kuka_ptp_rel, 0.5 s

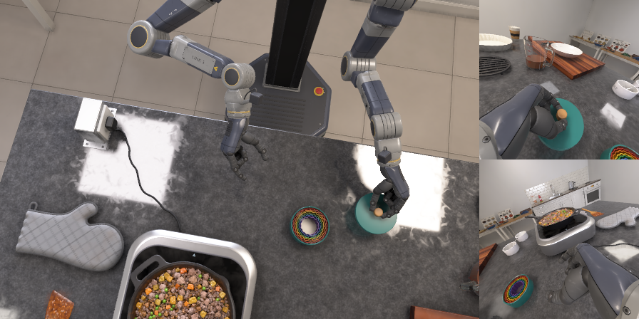R joints 48 59 -89 116 10 -68 126, 545 -74 152, 49 64 -59, 79 -61 0, 42, tips 15 8 125, 15 86 126, 7 43 74, -10 40 66, -21 39 60. L joints -5 18 14 102 -15 -62 72, 599 283 85, 68 -31 -66, -41 -91 0, 8, tips 15 -31 124, 16 -64 125, 6 -44 63, -10 -41 57, -22 -42 51. Torso joints 628. Base. Camera 818 -71 1243, -25 -4 -97, -16 99 0

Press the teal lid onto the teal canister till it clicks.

R: GRIP(41.6)
L: PTP_REL {A1 -10.02, A2 6.40, A3 -5.53, A4 -7.43, A5 -10.44, A6 -2.26, A7 11.94}
L: GRIP(0.0)
